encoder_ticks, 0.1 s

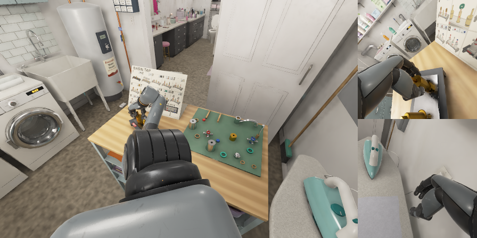R joints 12 46 -12 130 37 -86 30, 527 -238 1109, 0 0 -100, 98 18 0, 34, tips 17 21 123, 26 72 125, 6 72 125, -15 72 121. L joints -18 28 65 80 -10 -92 76, -20 779 967, -4 -2 -100, 84 -55 -2, 28, tips 17 -25 123, 26 -69 124, 6 -69 124, -13 -40 63. Torso joints 789. Base. Head 77 43. Camera 69 81 1550, 17 72 -68, 97 -23 0
2185,2573,1909,3529,2464,1065,2387,34,17,21,123,26,72,125,6,72,125,-15,72,121,1844,2362,2790,2960,1929,1003,2912,28,17,-25,123,26,-69,124,6,-69,124,-13,-40,63,789,0,0,2048,2921,2532

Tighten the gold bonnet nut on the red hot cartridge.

2185,2573,1909,3529,2464,1065,2386,35,17,21,124,26,73,125,6,72,124,-15,72,121,1819,2338,2788,3002,1953,1046,2855,13,19,-50,115,25,-56,120,6,-57,119,-13,-40,60,789,0,0,2048,2921,2532
